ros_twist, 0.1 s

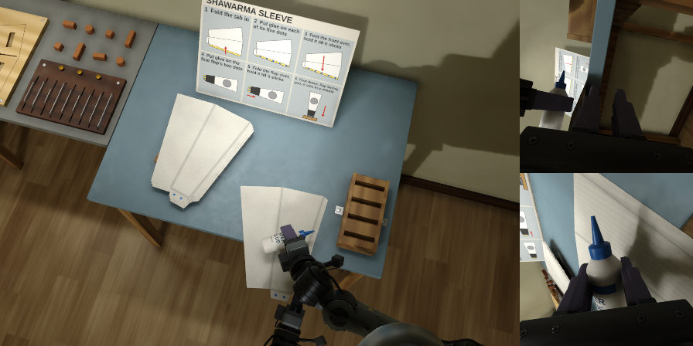R 504 15 832, 70 19 -69, -67 -18 -72, 39. L 400 -26 747, 94 -35 1, 1 0 -100, 20. Base. Camera 213 92 2091, 35 -1 -94, -3 -100 0

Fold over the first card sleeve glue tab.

right_twist: {linear: {x: 0.000, y: 0.000, z: 0.000}, angular: {x: 0.00, y: 0.00, z: 0.00}}
right_gripper: {position: 0.001}
left_twist: {linear: {x: 0.000, y: 0.000, z: 0.000}, angular: {x: 0.00, y: 0.00, z: 0.00}}
left_gripper: {position: 0.020}
cmd_vel: {linear: {x: 0.000, y: 0.000}, angular: {z: 0.00}}
